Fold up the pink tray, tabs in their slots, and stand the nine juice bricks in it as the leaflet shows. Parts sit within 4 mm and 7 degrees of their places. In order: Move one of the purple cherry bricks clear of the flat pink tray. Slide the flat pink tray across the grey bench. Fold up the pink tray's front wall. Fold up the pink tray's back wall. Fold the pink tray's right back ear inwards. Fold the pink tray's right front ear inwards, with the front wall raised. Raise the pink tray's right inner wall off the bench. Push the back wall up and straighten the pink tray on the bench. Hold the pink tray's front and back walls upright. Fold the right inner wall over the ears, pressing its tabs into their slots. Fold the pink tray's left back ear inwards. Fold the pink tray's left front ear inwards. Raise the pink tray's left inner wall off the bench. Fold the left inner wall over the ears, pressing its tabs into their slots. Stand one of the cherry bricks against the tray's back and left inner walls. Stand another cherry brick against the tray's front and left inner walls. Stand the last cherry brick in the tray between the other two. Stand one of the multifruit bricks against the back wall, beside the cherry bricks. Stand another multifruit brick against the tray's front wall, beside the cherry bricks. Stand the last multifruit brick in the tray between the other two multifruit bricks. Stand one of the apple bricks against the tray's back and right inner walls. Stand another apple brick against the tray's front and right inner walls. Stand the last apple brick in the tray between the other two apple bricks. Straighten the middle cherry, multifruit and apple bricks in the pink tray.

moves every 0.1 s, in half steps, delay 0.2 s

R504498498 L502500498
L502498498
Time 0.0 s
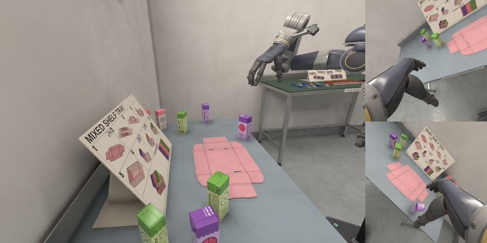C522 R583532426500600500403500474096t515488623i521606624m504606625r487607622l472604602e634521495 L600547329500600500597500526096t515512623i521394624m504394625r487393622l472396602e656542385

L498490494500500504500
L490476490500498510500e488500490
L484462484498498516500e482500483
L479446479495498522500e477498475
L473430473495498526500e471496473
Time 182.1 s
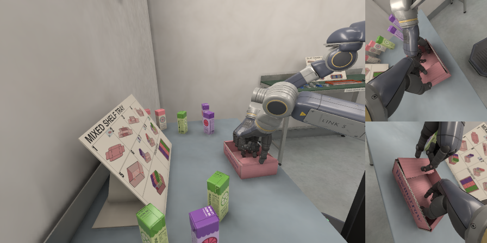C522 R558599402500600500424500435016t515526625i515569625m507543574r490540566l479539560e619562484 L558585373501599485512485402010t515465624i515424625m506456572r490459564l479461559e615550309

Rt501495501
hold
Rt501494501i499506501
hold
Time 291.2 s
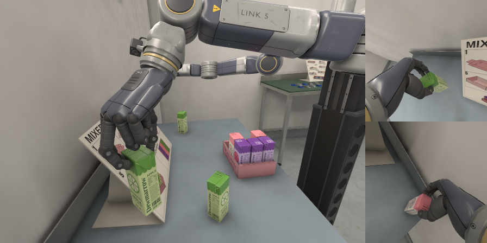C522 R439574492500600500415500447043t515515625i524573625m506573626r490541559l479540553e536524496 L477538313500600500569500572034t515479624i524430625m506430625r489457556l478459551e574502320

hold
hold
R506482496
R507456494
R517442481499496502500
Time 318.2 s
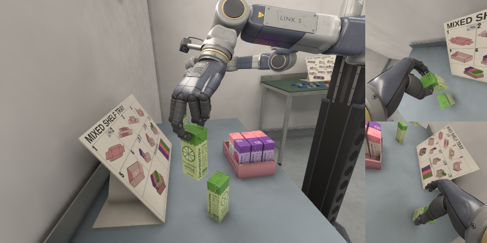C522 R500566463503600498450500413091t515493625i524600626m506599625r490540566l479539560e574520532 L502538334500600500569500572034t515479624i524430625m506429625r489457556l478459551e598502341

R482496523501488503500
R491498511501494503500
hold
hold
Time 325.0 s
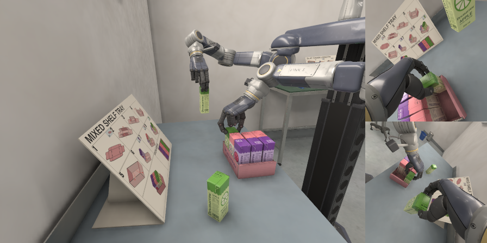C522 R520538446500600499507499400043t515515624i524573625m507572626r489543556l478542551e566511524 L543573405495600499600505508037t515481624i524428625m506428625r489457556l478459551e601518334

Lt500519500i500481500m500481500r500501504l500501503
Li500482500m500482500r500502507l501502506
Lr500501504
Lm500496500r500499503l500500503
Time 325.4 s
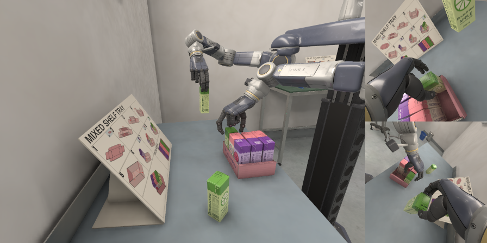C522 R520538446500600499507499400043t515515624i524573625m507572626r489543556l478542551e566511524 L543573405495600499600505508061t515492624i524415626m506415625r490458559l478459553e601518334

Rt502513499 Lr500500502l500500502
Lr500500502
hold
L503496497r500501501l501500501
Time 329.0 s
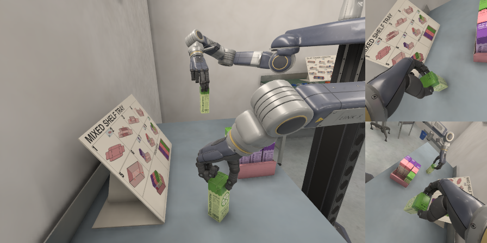C522 R520538446500600500507500400043t516515624i524573625m507572626r489543556l478542551e566510524 L517574336500600500575500433036t514480625i524429626m506428626r490460566l479461559e611528324

Lr500500497l501500497
L504494502t501489498i499506499m500506499r500500497
L506470502l501499498
L508438508500498500500t500489498r500500497l500500498
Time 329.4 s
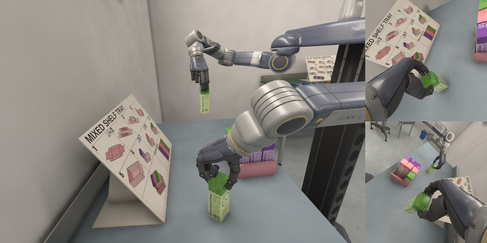C522 R520538446500600500507500400043t516515624i524573625m507572626r489543556l478542551e566510524 L517574336500600500575500433034t515479624i524429626m506430625r490460563l479461557e611528324

L520414526500492500500l500500498e517458481
L536400550500484500500i500506499r500499497l500500498
L547396565500478500500
L552400574500476500500r500499498l500499498
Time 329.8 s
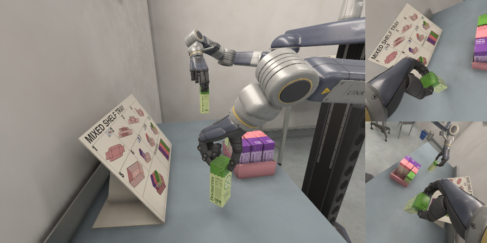C522 R520538446500600500507500400043t516515624i524573625m507572626r489543556l478542551e566510524 L518563338500600500576500435034t515479624i523430626m506430626r490460560l479460554e613523321

L559418587500472500500e532448481
Rt499512498 L567440599500468500500r500499498l500499498e530444486
L572468608503466499500e521442496
L575488612503464499500e510442506
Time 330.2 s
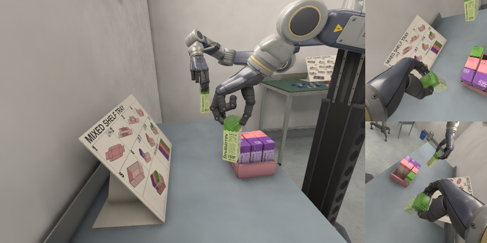C522 R520538446500600500507500400043t516515624i524573625m507572626r489543556l478542551e566510524 L531541358500600499589500454034t515479624i524430626m506430626r490459557l478459552e621512315

L577498612501462498500
L576502614503462499500e467466532
L573502611502464501500e452474543
L567502599502466501500e437486556
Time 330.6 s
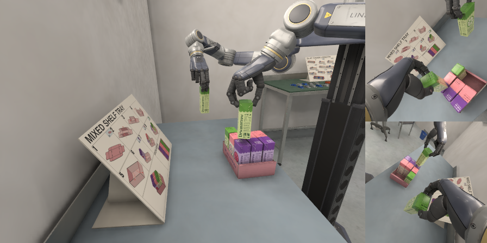C522 R520538446500600500507500400043t514515624i524573625m507572626r489543556l478542551e566510524 L547539382500600499598500480034t515479624i524430626m506430626r490458556l478459551e624498316

L554500577501472498500e443492554
L540498556501480498500e453502545
L527498535500488500500e465512533
Rt501513499 L518500520502492501500e476514520
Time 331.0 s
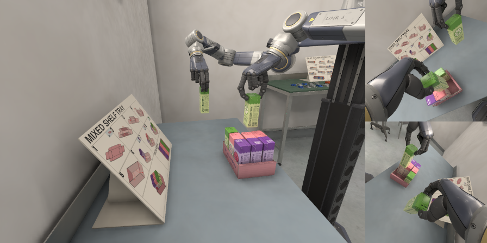C522 R520538446500600500507500400043t514515624i524573625m507572626r489543556l478542551e566510524 L560539402500600500600500502034t515479624i524430626m506430626r490458556l478459551e612494327

L510498508
L506498502
hold
hold
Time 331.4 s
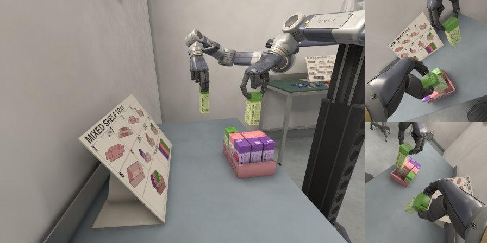C522 R520538446500600500507500400043t515515625i524573625m507572626r489543556l478542551e566510524 L563539407499600500600501508034t515479624i524430626m506430626r490458556l478459551e607496332

hold
L501510498
L502526496
L502538494
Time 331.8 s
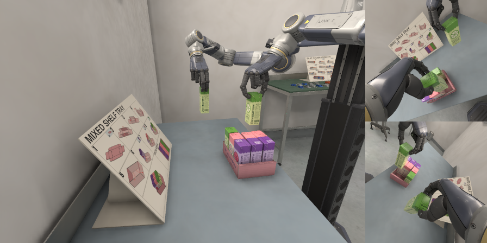C522 R520538446500600500507500400043t515515625i524573625m507572626r489543556l478542551e566510524 L563540407499600500600501508034t515479624i524430626m506430626r490458556l478459551e607496332

L500544494500500500500
L499552493
Rt502512498 L498556490e500528489
L498554490501500498500e501524492
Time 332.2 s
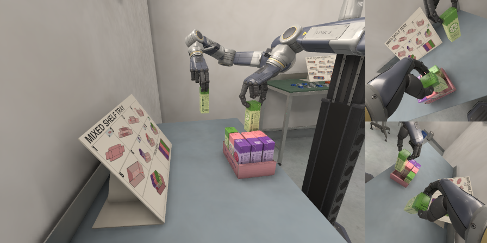C522 R520538446500600500507500400043t515515625i524573625m507572626r489543556l478542551e566510524 L562549406500600500600500508034t515479624i524430626m506430626r490458556l478459551e606500331

L499550493e500522496
L503546499502500496500
L505544504502500496500
L509540504502500496500
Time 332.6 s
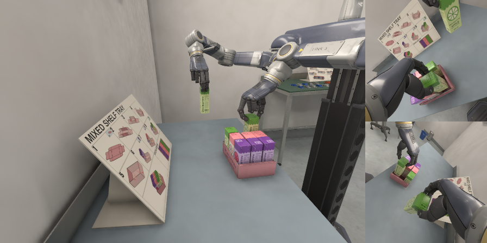C522 R520538446500600500507500400043t516515624i524573625m507572625r489543556l478542551e566511524 L561562404501600501600499508034t515479624i524430626m506430626r490458556l478459551e606506329

L512536503
L509528499
L507520499
L504510500501500498500
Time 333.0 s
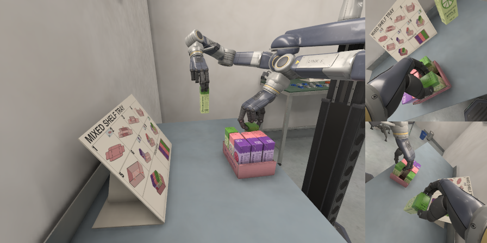C522 R520538446500600500507500400043t516515624i524573625m507572625r489543556l478542551e566511524 L562571405504600501600496508034t515479624i524430626m506430626r490458556l478459551e605512330

hold
hold
hold
Rt500513498 L505498498t501494499i500503499m500503499
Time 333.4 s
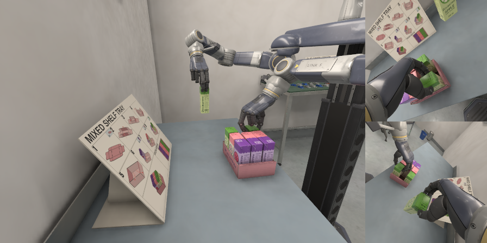C522 R520538446500600500507500400043t516515624i524573625m507572625r489543556l478542551e566511524 L562573405504600502600495508034t515479624i524430626m506430626r490458556l478459551e604514330

Lt500499500i500501500m500501500
Lt500502500i500498500m500498500
L503498499t500503500i500497500m500497500
Lt500503500i500496500m500496500
Rt500512499 Lt500507500i500491500m500491500r500501502l500501501
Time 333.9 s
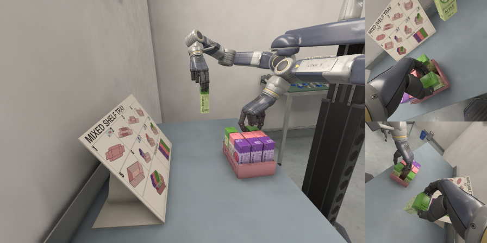C522 R520538446500600500507500400043t516515624i524573625m507572626r489543556l478542551e566511524 L563573405504600502600495507037t515481624i524429626m507429626r490458556l478459551e605514329

Lt500510500i500488500m500488500r500503503l501503503
Lt500508500r500501506l501501505
Lt500504500r500500504l501501504
Lr500501503
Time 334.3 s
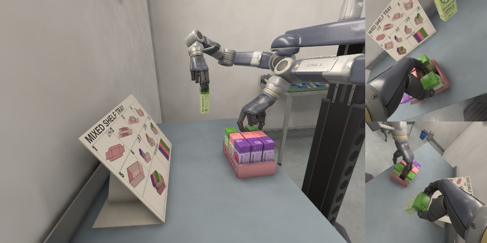C522 R520538446500600500507500400043t515515624i524573625m507572625r489543556l478542551e566511524 L563573405505600502600495507049t515486624i524422626m507422626r490459557l478460552e605514329

Lr500500502l500500502
Lr500500502l500500502
R512496488 Lr500500502
R528498470 Lr500500502l500500502
R546498448e493494491 L503486499e500488500
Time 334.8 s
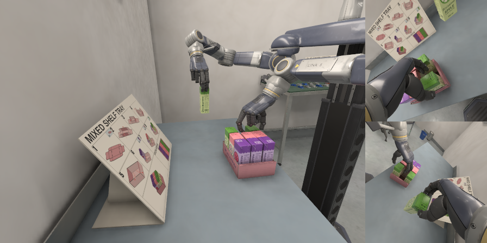C522 R520538446500600500507500400043t515515625i524573625m507572626r489543556l478542551e566511524 L563573405505600502600495507062t515492624i524415626m507415626r490460563l479461557e605514329

R558498429e489488485 L503460497r500499502e503474497
R570500415e483486478 L501442481e517470485
R578500407e477482467 L496440457499500502500e534472466
R578500407e470494457 L491440429e553476451
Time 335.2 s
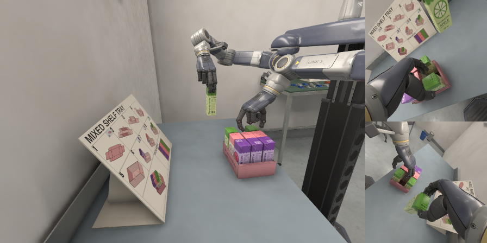C522 R527538438500600500507500400043t515515625i524573625m507572626r489543556l478542551e564509522 L562571405505600502600495507062t515492624i524415626m507415626r490460565l478461559e605511329

R574500412e465506449 L488438408499500502500e571480439
R561498426e472500453 L487434397498500504500e579484440
R547498446e481490464 L485432396498500504500e578490448
R532498466e489490476 L486438405498500504500e566498461
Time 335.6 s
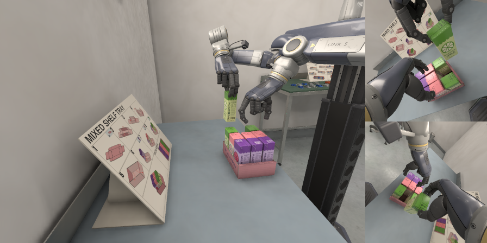C522 R545539415500600501508501400043t515515625i524573625m507572626r489543556l478542551e558507513 L560556391503600501600497508062t515492624i524415626m507415626r490459566l478461559e616505319

R521498481e492494484 L488448419e555498473
R511498489e496498490 L492460440499500502500e537496483
Re497500497 L495472461
R502498501 L497482475
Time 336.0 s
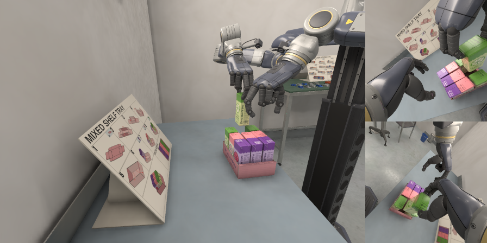C522 R552539406500600500507500400043t515515625i524573625m507572626r489543556l478542551e555505507 L557542369501600501600499507062t515492624i524415626m507415626r490459566l478461559e632504310

L498490484
L501494492
hold
L502498501
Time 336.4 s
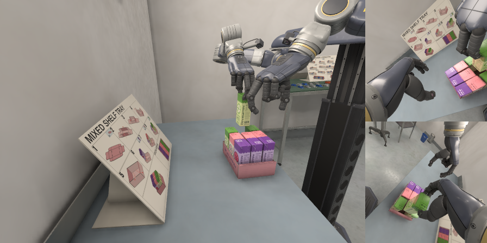C522 R553539405500600500507500400043t515515625i524573625m507572626r489543556l478542551e555505506 L555538363500600500600500507062t515492624i524415626m507415626r490459566l478461559e636503309

hold
hold
hold
hold
